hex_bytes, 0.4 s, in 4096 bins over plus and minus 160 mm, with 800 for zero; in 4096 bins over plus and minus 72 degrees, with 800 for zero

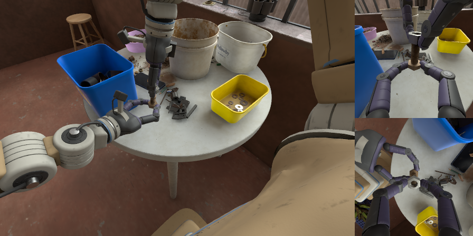R -64 289 359, -18 98 -3, 9 5 99, 25, tips 0 -21 146, 0 20 147. L -78 350 353, 51 31 80, 84 2 -54, 20, tips 0 19 145, 0 -17 146. Camera 449, 0 76 65, 100 0 0

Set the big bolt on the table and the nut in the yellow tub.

8028028038067F9B77AB680079A805800859804800800800800800800F69800800800800800800
